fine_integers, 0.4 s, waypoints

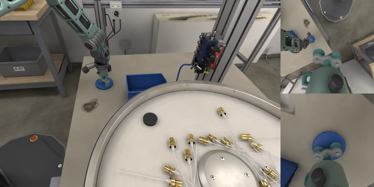R 566 -216 14, 1 1 -100, 2 100 1, 40. L 458 -36 445, 0 0 -100, 0 100 0, 40. Camera 136 -751 594, 59 40 -70, 60 -80 4
56640,-21587,1443,259,31343,86,4000,45800,-3590,44513,13,-31405,-3,4000

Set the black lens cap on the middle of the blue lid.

53025,-30232,13063,-1379,31342,118,4000,45774,-3586,44531,13,-31410,0,4000
